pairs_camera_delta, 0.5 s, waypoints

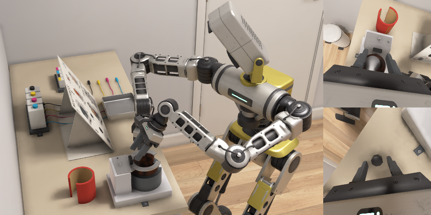R -75 167 2079, -1 82 57, -30 54 -78, 54. L -92 162 1824, -55 77 33, -30 -55 78, 52. Base. Camera 1355, 1 -82 -57

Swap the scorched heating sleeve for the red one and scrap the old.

R: position x=+0 y=-32 z=-22 rotation rx=+0.0 ry=+6.2 rz=+4.3 | L: position x=-17 y=+24 z=+12 rotation rx=+0.0 ry=+0.4 rz=+0.2 grip=-40 | base forward=+0 left=+0 turn_left=+0.0
